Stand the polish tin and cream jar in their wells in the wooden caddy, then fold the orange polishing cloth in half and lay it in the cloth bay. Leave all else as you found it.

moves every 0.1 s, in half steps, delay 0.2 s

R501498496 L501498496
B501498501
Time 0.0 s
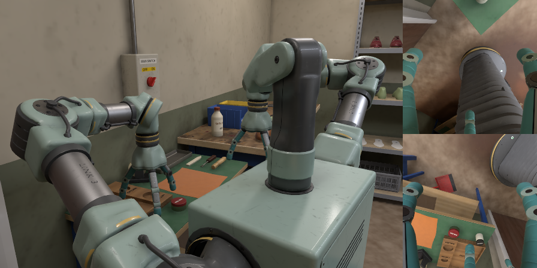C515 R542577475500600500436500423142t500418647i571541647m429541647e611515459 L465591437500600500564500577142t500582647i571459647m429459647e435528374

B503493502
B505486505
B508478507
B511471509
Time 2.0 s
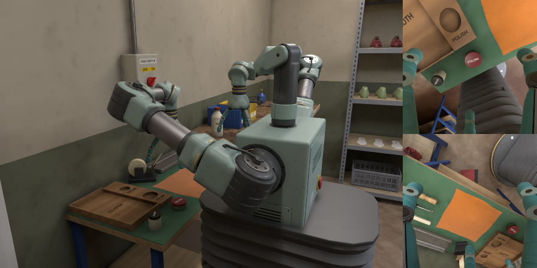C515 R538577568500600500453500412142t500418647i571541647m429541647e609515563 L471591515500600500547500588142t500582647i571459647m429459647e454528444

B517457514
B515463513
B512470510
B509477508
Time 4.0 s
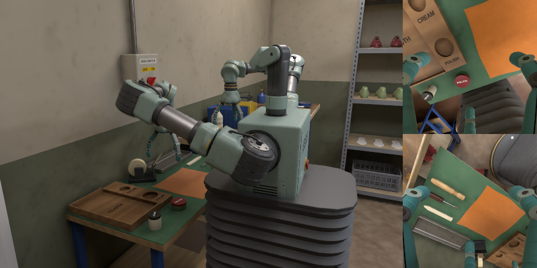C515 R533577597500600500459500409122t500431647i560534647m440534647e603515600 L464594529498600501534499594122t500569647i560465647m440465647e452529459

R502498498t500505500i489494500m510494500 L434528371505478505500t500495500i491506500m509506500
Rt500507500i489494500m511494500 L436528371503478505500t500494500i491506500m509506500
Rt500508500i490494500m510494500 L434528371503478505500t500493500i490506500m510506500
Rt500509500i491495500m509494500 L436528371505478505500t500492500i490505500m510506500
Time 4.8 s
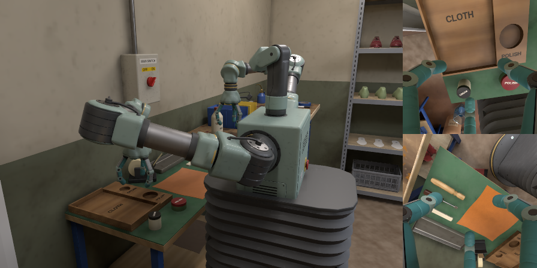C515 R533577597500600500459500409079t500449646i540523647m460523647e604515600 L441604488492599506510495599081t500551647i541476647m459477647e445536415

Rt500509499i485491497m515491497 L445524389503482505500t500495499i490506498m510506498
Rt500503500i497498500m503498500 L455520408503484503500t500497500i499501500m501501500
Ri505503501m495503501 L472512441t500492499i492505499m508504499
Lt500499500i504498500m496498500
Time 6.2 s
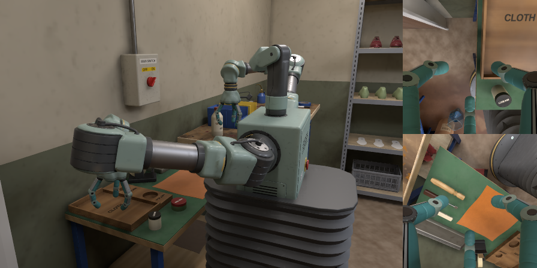C515 R533577597500600500459500409072t500456646i538522647m462522647e604515600 L429609466488599507496493600071t500544646i538478646m462478646e450542394

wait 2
R502498498
hold
R504500501498500502500
R505502503497498505500
R508506508494498509500
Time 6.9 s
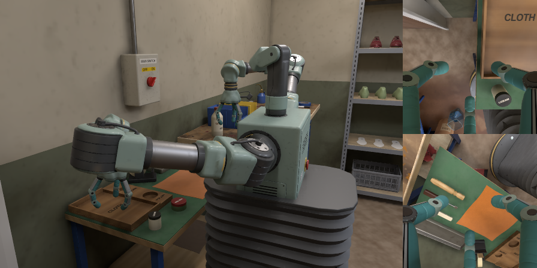C515 R533577597500600500459500409072t500456646i538522647m462522647e604515600 L429609466488599507496493600071t500544646i538478646m462478646e450542394

R510508510494496511500
R510512512491496512500
R508514512491494514500
R504518511488492516500
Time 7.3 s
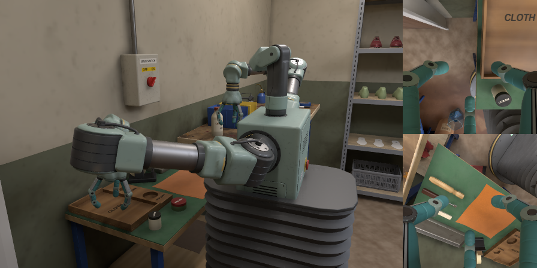C515 R534578599495600496461494408072t500456646i538522647m462522647e608521602 L429609466488599507496493600071t500544646i538478646m462478646e450542394

R502522511488488518500
R496528507485484521500
R490532506485482523500
R482534500484478525500e507586526
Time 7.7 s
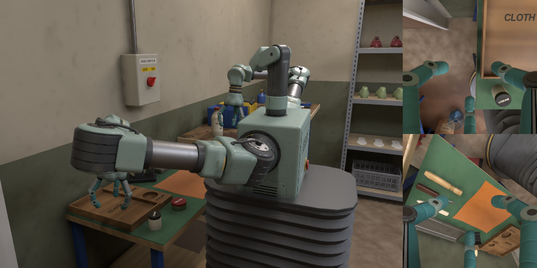C515 R534582600487599489466485407072t500456646i538522647m462522647e612528604 L429609466488599507496493600071t500544646i538478646m462478646e450542394

R473536494486474526500e498592528
R460536487486470528500e487600532
R449536479488466528500e468600534
R439532472490462528500e453600537
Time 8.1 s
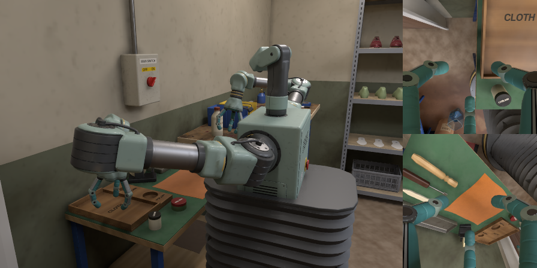C515 R531587600475594478481473406072t500456646i538522647m462522647e615542608 L429609466488599507496493600071t500544646i538478646m462478646e450542394

R429528462492456529500
R420524454494452529500e421590534
R412522444498448528500e407580533 Le499498504
R409526437503442525500e391566529
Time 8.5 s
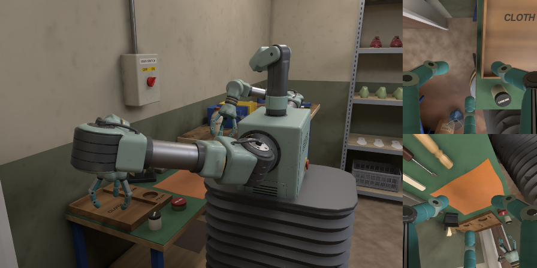C515 R518593595466587464511466407072t500456646i538522647m462522647e606561615 L429609466488599507496493600071t500544646i538478646m462478646e450542394

R407528428507436522500e376550526 L503498497
R409530422512432519500e369536520
R415530422515432516500e366512513
R423528422520432513500e370500506
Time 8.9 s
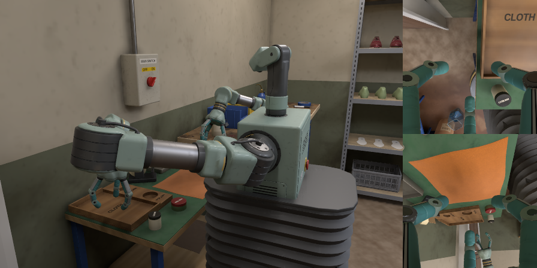C515 R505598586468583455541470414072t500456646i538522647m462522647e594569618 L430609466488599507496493600071t500544646i538478646m462478646e450542394

R430526425524434511500e371482500
R438520429526434510500e376470495
R444518437529436508500e380458488
R452512446531438507500e387448481 Le499500504
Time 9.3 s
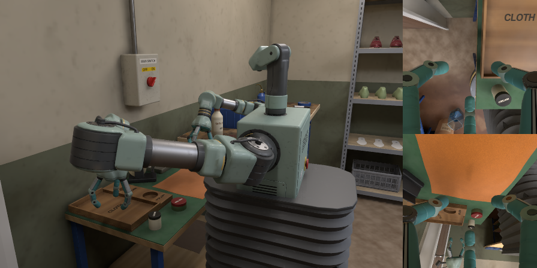C515 R492603574479587455573483434072t500456646i538522647m462522647e572570620 L429609466487599507496493600071t500544646i538478646m462478646e450541393

R459508456534442505500e398438478
R465508466534446503500e408434473
R469504475534450501500e415430469
R473500484534454501500e425432467
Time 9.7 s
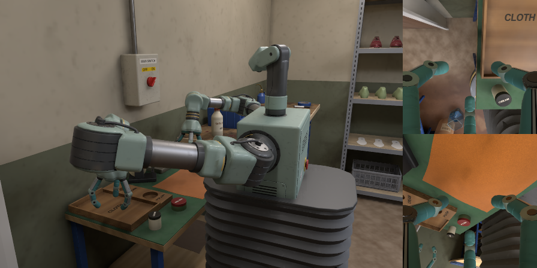C515 R484606565492594467593496464072t500456646i538522647m462522647e551560617 L429609466488599507496493600071t500544646i538478646m462478646e450541393

R477498491533460501500e437436468
R482496498531464501500e446442468
R485494503529470500500e455446470
R489494506525474499500e463450471
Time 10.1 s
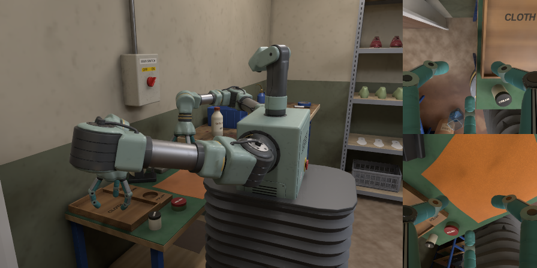C515 R479606563498599484599500488072t500456646i538522647m462522647e540549612 L429609466488599507496493600071t500544646i538478646m462478646e450541393

R490492506523480499500e467456472
R492492507516484500500e476466478
R495494505513488499500e483476484
R499494504508492500500
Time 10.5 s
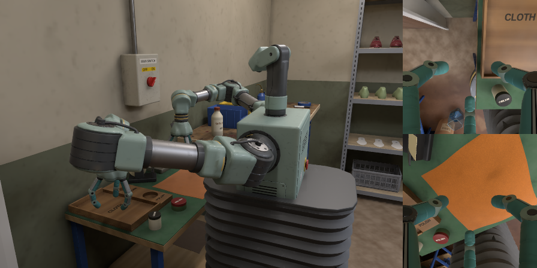C515 R478606565500600495600500500072t500456646i538522647m462522647e536542609 L429609466488599507496493600071t500544646i538478646m462478646e450541393

hold
R502496500
hold
hold
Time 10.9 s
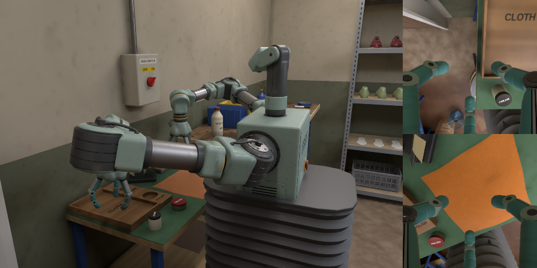C515 R477605566500600500600500505072t500456646i538522647m462522647e534539607 L429609466488599507496493600071t500544646i538478646m462478646e450541393

hold
hold
R502498500
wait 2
R503506476
R501512447
R501522410
R500528387
R501532373
